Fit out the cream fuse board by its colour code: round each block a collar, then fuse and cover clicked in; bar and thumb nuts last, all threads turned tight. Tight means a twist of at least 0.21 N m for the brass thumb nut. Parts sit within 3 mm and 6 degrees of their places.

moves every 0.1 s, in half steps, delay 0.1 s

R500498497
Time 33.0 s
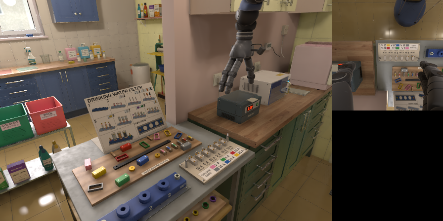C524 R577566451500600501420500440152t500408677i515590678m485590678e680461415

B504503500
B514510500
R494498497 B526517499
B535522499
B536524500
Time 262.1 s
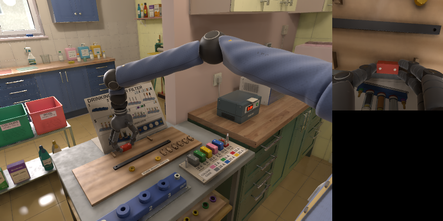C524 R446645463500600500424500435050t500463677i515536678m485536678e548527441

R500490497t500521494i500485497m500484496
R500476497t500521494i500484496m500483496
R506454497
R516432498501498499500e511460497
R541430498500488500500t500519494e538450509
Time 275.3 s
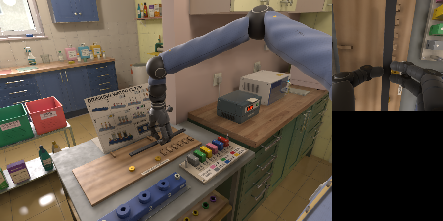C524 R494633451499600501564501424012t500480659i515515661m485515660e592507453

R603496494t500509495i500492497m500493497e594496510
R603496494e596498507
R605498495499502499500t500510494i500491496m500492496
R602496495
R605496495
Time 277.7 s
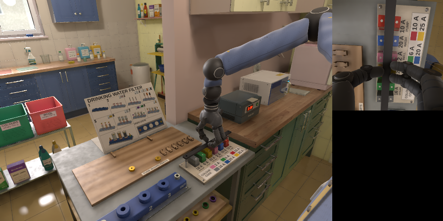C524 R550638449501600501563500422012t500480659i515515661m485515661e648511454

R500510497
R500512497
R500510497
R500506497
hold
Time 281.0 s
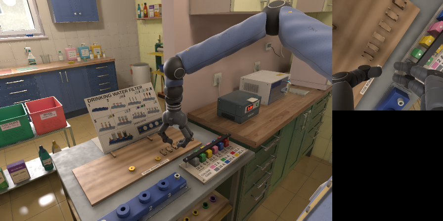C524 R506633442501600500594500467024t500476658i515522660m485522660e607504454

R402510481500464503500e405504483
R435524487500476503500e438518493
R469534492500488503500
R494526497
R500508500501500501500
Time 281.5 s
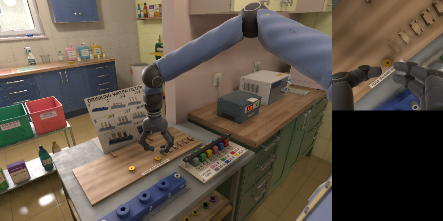C524 R487640439500600500600500490024t500476658i515522660m485522660e584505451

R500498497
hold
hold
hold
R501514499
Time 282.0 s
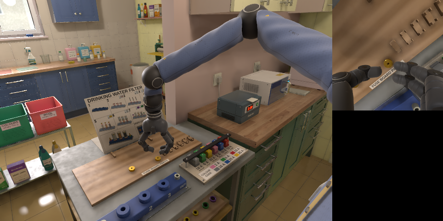C524 R487640439500600500600500490024t500476658i515522660m485522660e584506451

R501532499
R500538497
R500534497
R501526496
R501518496
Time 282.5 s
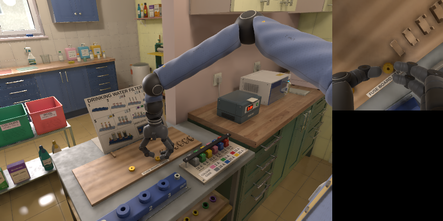C524 R487649439500600500599500490024t500476658i515522660m485522660e582511452

R500508497
hold
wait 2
Rt500505500i500495500m500496500
hold
Rt500505500i500495500m500496500
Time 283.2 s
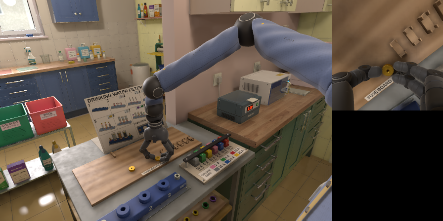C524 R488651439500600500599500490020t500478659i515521660m485520660e582513452

Rt500498500i500495500m500496500
Rt500499500i500499500m500500501
Rt500502498i500497498m500498499
Rt500507496i500496497m500496497
Rm500496498
R500490497t500507498i500495498m500495498
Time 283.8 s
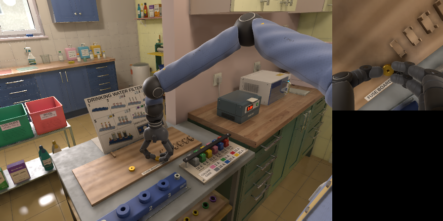C524 R488651439500600500599500490016t500479658i515517660m485517660e582513452

R500476497t500506498
R500454497
R501430496i500494497e513458490
R510422493500490500500
R521426487500476500500m500494497
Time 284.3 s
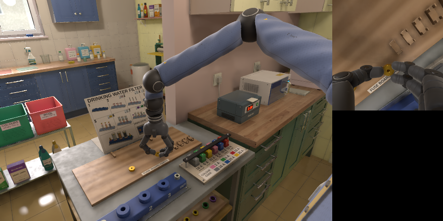C524 R488642439500600500599500490015t500480658i515518661m485518660e584507451

R534444482499456499500t500507497i500493496
R539466482499436499500i500492496m500493496
R543484481499422499500t500508496m500492496e527468492
R545492479499416499500
R543494478500416500500
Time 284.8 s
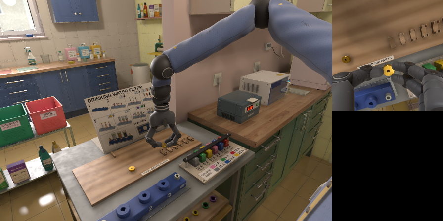C524 R497630435500600500593500536015t500480658i515518661m485518660e593496449

R543498478500416500500
R546498478499416499500e538510509
R545496479499416499500e541514512
R545498479499416499500
R543498478500416500500
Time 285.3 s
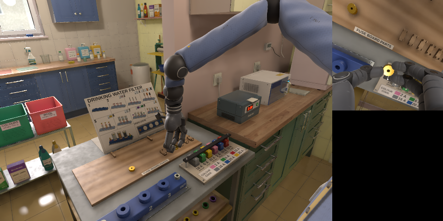C524 R509630430500600500539500592015t500480658i515518661m485518660e603493449

R543502478500426500500
R542504479499442499500
R529504484499462499500e517496500
R513502493
R501500496501496499500
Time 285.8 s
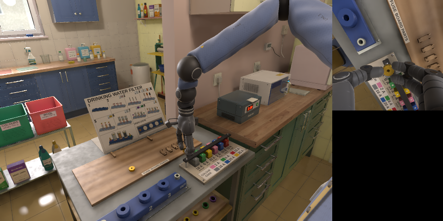C524 R520631425500600500480500598015t500480658i515518661m485518660e611490449

hold
hold
hold
R501510496
R501522493
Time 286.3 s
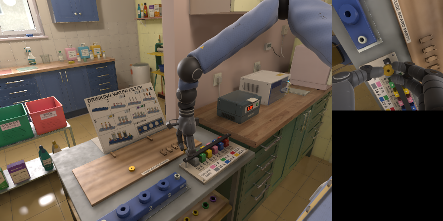C524 R520631425500600500478500598015t500480658i515518661m485518660e610490449

R500526494
R500520497
R500516497
R500512497
R500506497
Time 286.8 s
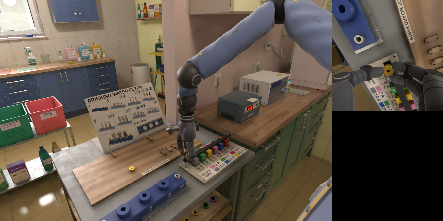C524 R520637425500600500478500598015t500480658i515518661m485518660e608494450

hold
hold
R500498500500524500500t500509496i500490495m500491496
R500498500500550500500m500491495e509512505
R500498500500572500500t500510495
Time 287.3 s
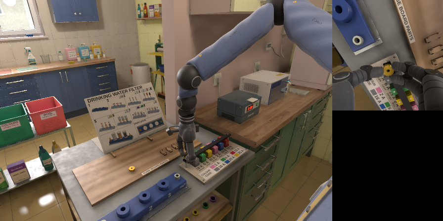C524 R520638425500600500485500599015t500480658i515517660m485517660e608495451

R501498501500590500500
R501498501501598501500e513522510
R501498501501598501500
R503498500501596499500e509518508
R503498500501596499500
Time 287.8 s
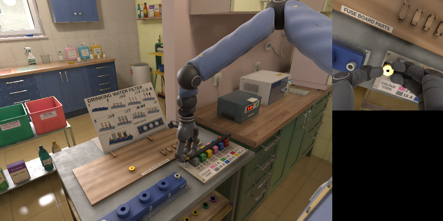C524 R520638425499600500560500580015t500479659i515517661m485517660e611500453

R501498499501596499500e506522508
R501498499500594500500e510516507
R503498497500596500500
R503498497501596499500
R503498497501596499500e504520507
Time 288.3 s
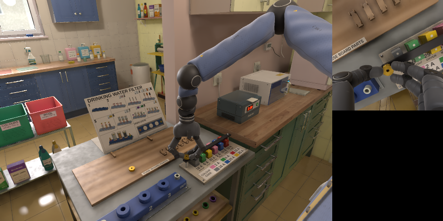C524 R520638425499600500600501504015t500479659i515517661m485517660e612504454

R503498497501596499500
R501498496501596499500e504520507
R501500496500594500500
R501500496500596500500e510518507
R501498496500596500500
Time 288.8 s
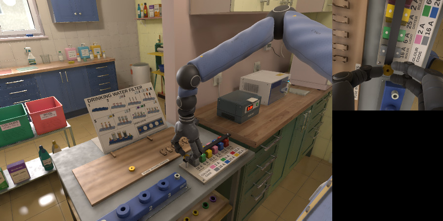C524 R520638425500600500566500425015t500479658i515517661m485517660e613509456

R500500494501594499500e503516506
R500500494501596499500
R500500494500596500500e506518506
R500500494500596500500
R500500494500594500500
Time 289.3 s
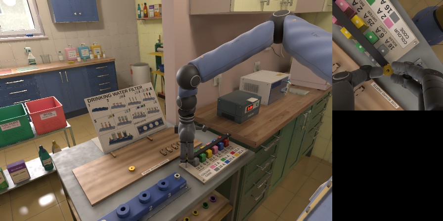C524 R520638425500600500483500401015t500479659i515517661m485517660e614512457

R499500496500594500500e506518506
R499500496500596500500
R499500496500596500500
R499500496500594500500e504520504
R497500497500594500500
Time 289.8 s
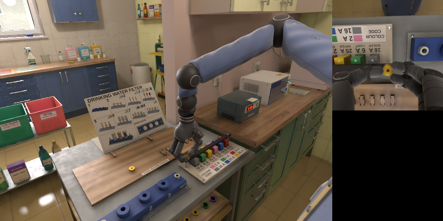C524 R520638425500600500413500451015t500479659i515517661m485517660e615516458

R497500497500596500500e503516503
R497500497501594501500
R497500497501594501500e506516503
R497500497500596500500
R497500497500592500500
